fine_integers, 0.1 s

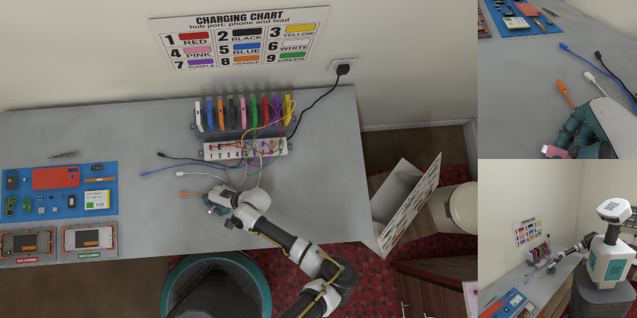R 307 -336 820, -6 47 -88, 99 10 -2, 1, tips 18 35 106, 19 59 108, 6 44 68, -10 40 60, -21 39 54. Base. Camera 206 -383 2091, 13 -11 -99, -69 -72 -1
30692,-33623,82032,-18364,-20235,-4426,93,1771,3532,10575,1876,5881,10792,613,4368,6759,-992,4021,5964,-2127,3948,5394,0,0,0

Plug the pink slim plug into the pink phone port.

30698,-33615,83416,-18350,-20228,-4426,0,1771,3731,10475,1876,5481,10591,612,4367,6506,-993,4118,5719,-2120,4033,5232,0,10,1
